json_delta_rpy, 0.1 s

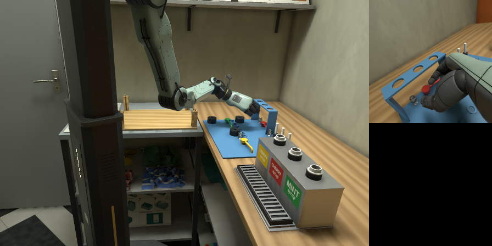R 730 71 101, 77 4 -64, 6 -100 1, 20, tips 19 29 149, 20 84 150, 8 52 90, -13 48 80. Base. Camera -309 -800 533, 53 77 -37, 83 -56 3

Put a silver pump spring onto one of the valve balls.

{"arm": {"position": {"x": 10.4, "y": 1.2, "z": -9.0}, "rotation": {"roll": 0.1, "pitch": -0.1, "yaw": 0.1}}}
